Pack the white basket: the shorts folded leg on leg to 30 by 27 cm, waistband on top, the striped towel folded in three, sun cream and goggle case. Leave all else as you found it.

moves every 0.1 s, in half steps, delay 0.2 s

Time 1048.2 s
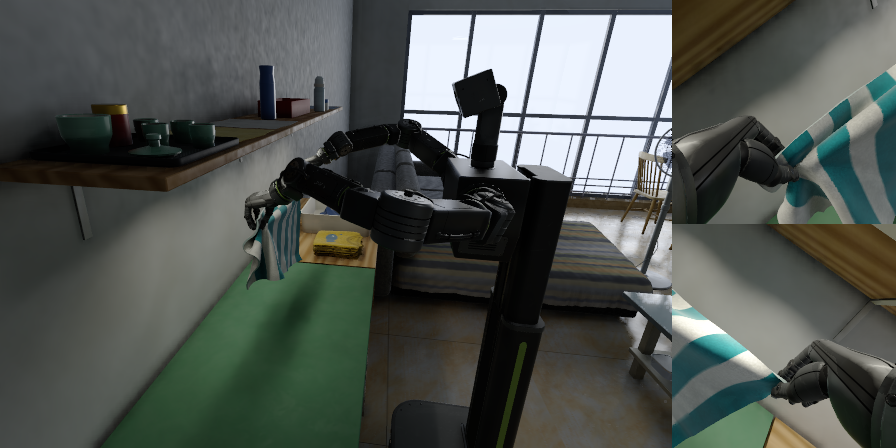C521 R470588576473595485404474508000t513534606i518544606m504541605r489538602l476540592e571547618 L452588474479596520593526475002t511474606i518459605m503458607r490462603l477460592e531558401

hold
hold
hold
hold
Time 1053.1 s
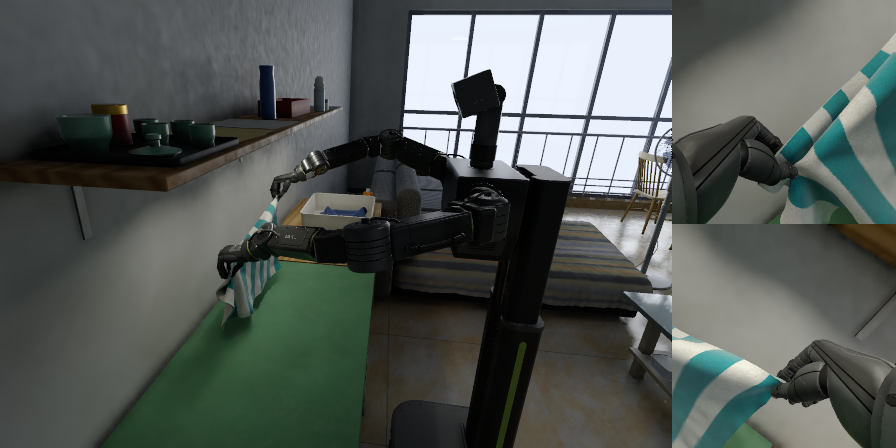C521 R447603579466593484406466506000t513534606i518544606m504541605r489538602l476540592e555556609 L429627480471593522591534477000t512471606i518459605m503459607r490462603l477460592e520577416

hold
hold
R504498499
hold
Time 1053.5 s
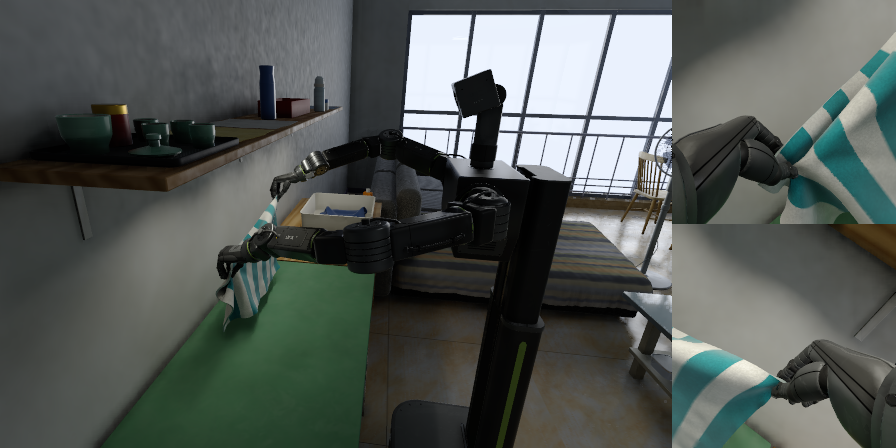C521 R447603579465593485406466507000t513534606i518544606m504541605r489538602l476540592e554556609 L429627480470593522591534477000t512471606i518459605m503459607r490462603l477460592e520578416

hold
L504498499
hold
hold
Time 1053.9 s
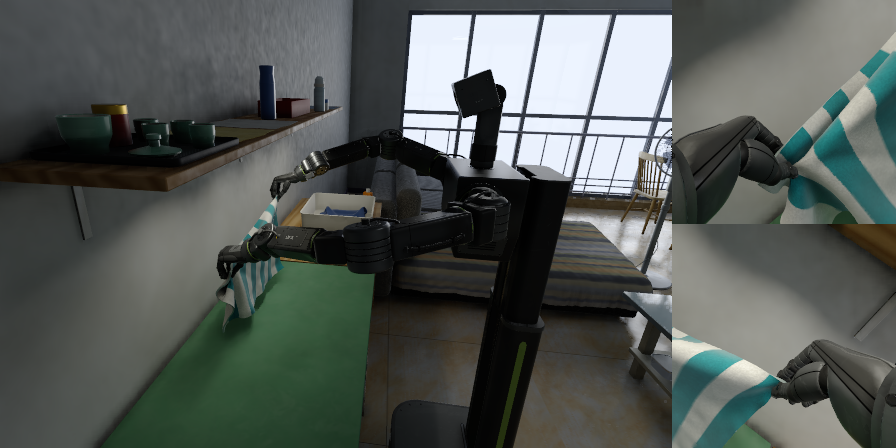C521 R447603579465593485406466507000t513534606i518544606m504541605r489538602l476540592e555556609 L429627480470593522591534477000t512471605i518459605m503459607r490462603l477460592e520578416

hold
hold
hold
hold
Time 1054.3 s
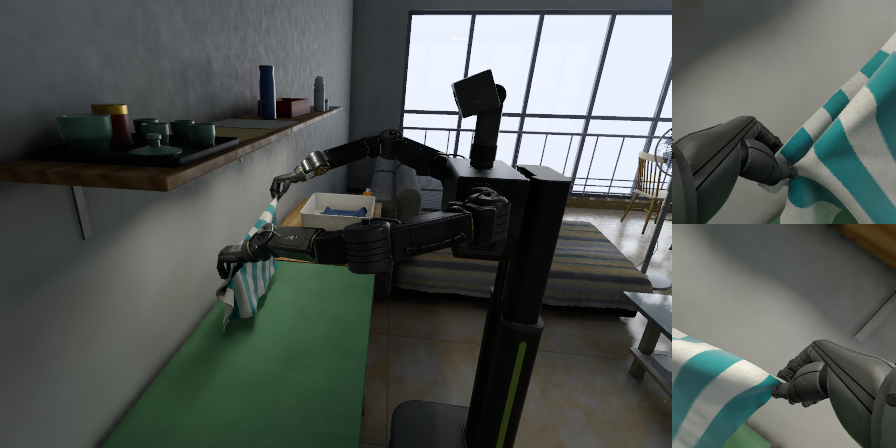C521 R447603579465593485406466507000t513534606i518544606m504541605r489538602l476540592e555556609 L429627480470593522591534477000t512471605i518459605m503459607r490462603l477460592e520578416

hold
hold
hold
hold
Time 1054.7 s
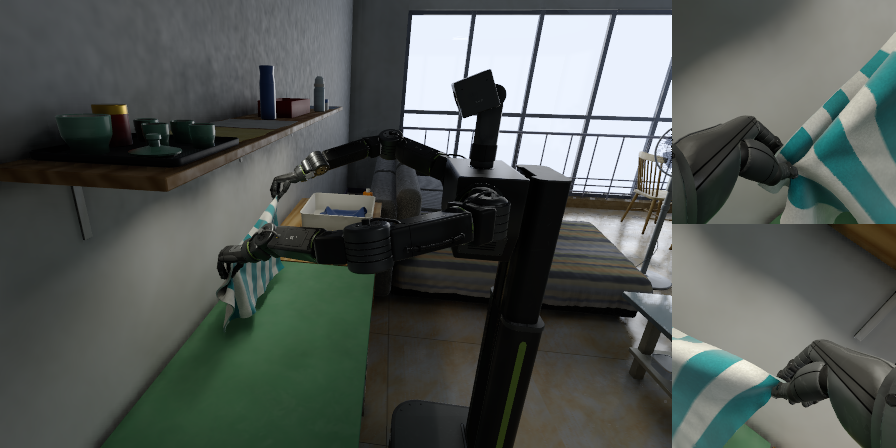C521 R447603579465593485406466507000t513534606i518544606m504541605r489538602l476540592e555556609 L429627480470593522591534477000t512471605i518459605m503459607r490462603l477460592e520578416

hold
hold
hold
hold
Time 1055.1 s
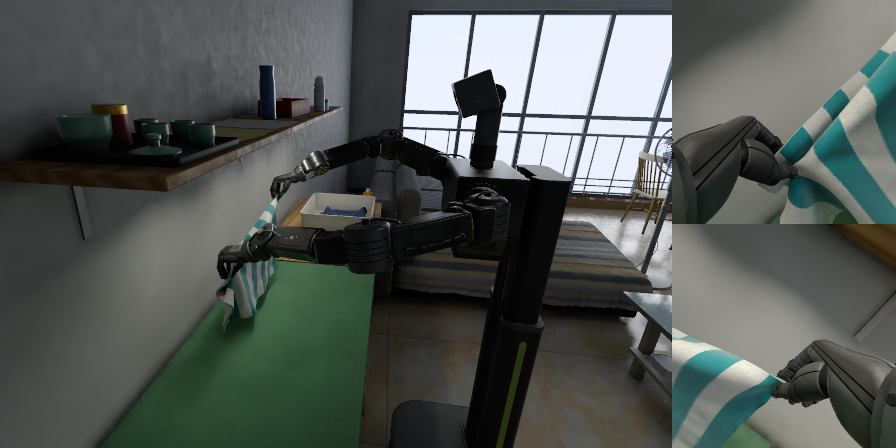C521 R447603579465593485406466507000t513534606i518544606m504541605r489538602l476540592e555556609 L429627480470593522591534477000t512471605i518459605m503459607r490462603l477460592e520578416

hold
hold
hold
hold
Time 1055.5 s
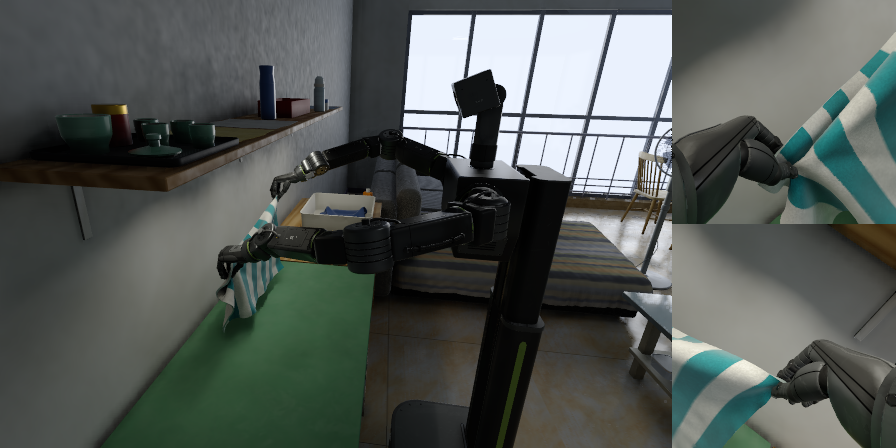C521 R447603579465593485406466507000t513534606i518544606m504541605r489538602l476540592e555556609 L429627480470593522591534477000t512471605i518459605m503459607r490462603l477460592e520578416

hold
hold
hold
hold
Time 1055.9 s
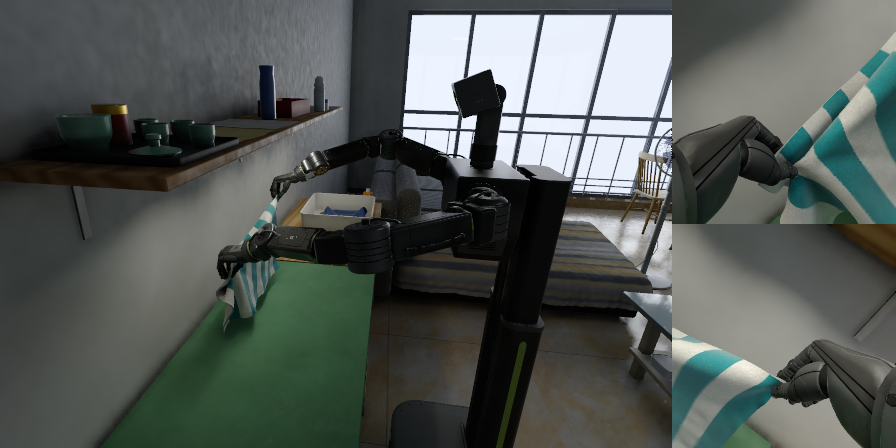C521 R447603579465593485406466507000t513534606i518544606m504541605r489538602l476540592e555556609 L429627480470593522591534477000t512471605i518459605m503459607r490462603l477460592e520578416

hold
hold
hold
hold
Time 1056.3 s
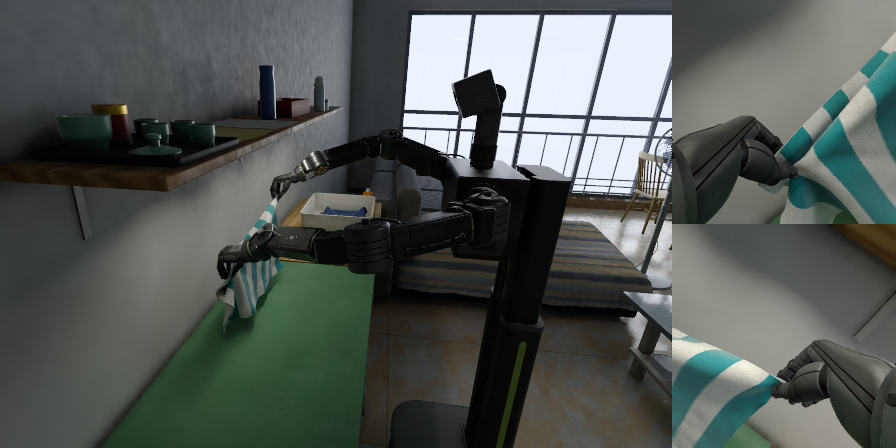C521 R447603579465593485406466507000t513534606i518544606m504541605r489538602l476540592e555556609 L429627480470593522591534477000t512471605i518459605m503459607r490462603l477460592e520578416

hold
hold
hold
hold
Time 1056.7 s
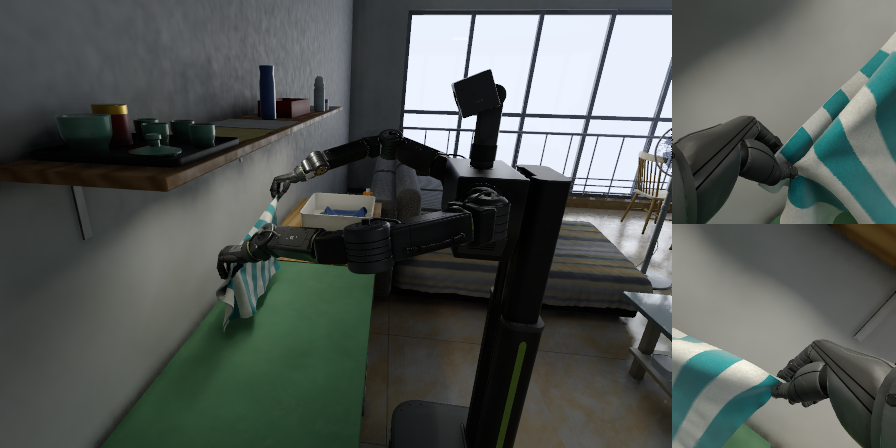C521 R447603579465593485406466507000t513534606i518544606m504541605r489538602l476540592e555556609 L429627480470593522591534477000t512471605i518459605m503459607r490462603l477460592e520578416

hold
hold
R506510498e493500495 L504508499
R510520497 L507520499
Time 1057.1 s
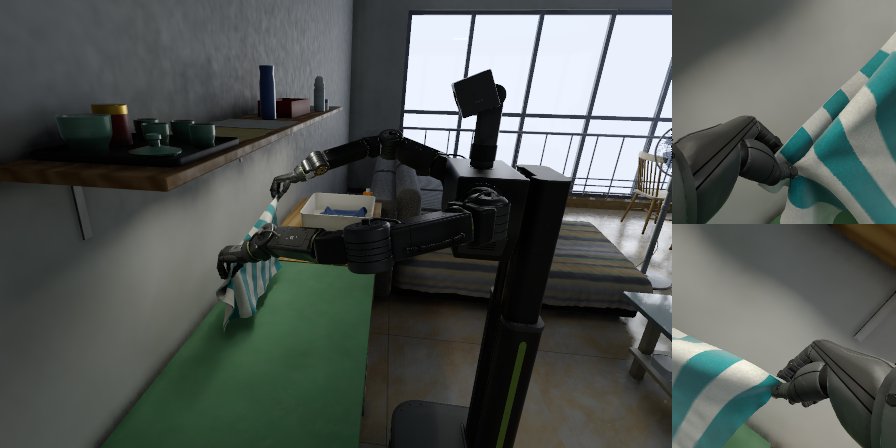C521 R447603579465593485406466507000t513534606i518544606m504541605r489538602l476540592e555556609 L429627480470593522591534477000t512471605i518459605m503459607r490462603l477460592e520578416

R518534496 L514534499
R528544496 L523544497
R543548494 L539546495
R559548491500498503500 L555548490501502502500
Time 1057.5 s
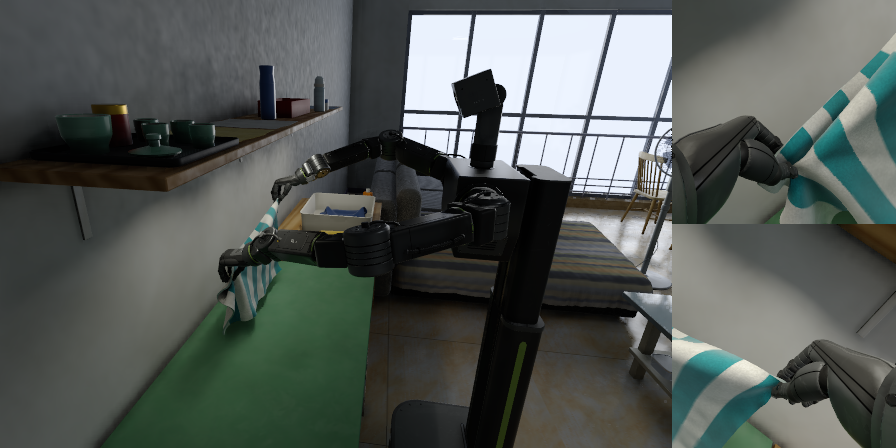C521 R449607579465593485406466507000t513534606i518544606m504541605r489538602l476540592e555556609 L430630480470593522591534477000t512471605i518459605m503459607r490462603l477460592e520579416

R571546490 L565544489501504504500
R577544488501498504500 L570544488
R576546486501500504500 L565542489501504504500
R571548487502502506500 L559544491501502504500
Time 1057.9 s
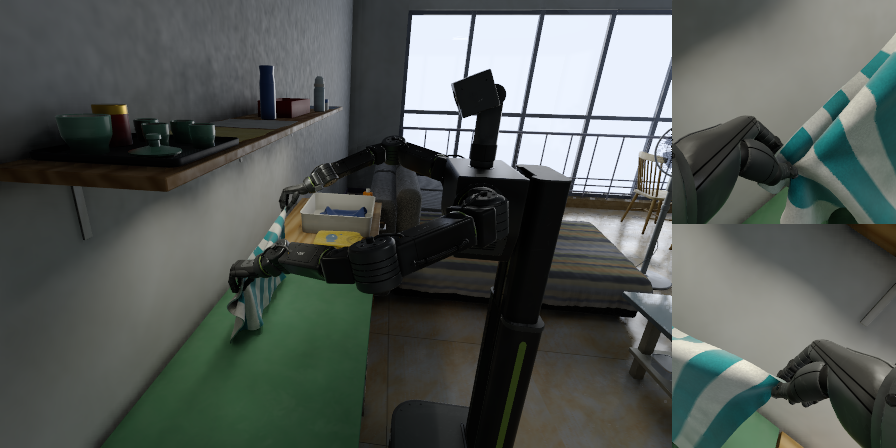C521 R457614578464592485407465506000t513534605i518544606m504541605r489538602l476540592e559562614 L438638479469593522590536476000t512471605i518459605m503459607r490462603l477460592e523585412

R569552487504502505500 L554544491499502506500
R567554488504502505500e535538521 L551544490e522532483
R565556489505500503500 L548542493499502506500e522528483
R565556489504500505500 L548540493
